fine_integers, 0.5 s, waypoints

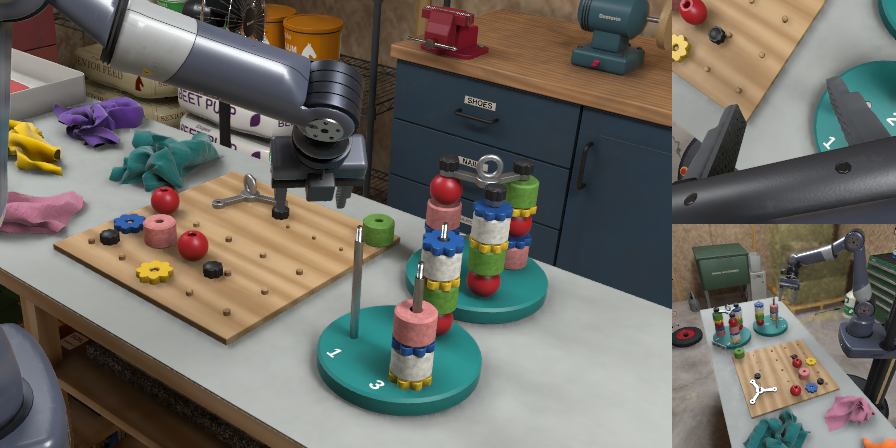R 511 -14 241, 21 56 -80, 94 -34 1, 67. Base. Camera 49 -909 719, 43 78 -45, 88 -47 4
51077,-1407,24083,-21931,-15417,-7375,6720,0,0,0

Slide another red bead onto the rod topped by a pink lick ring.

46354,15689,14318,-21426,-15933,-7208,6720,-6,10,1
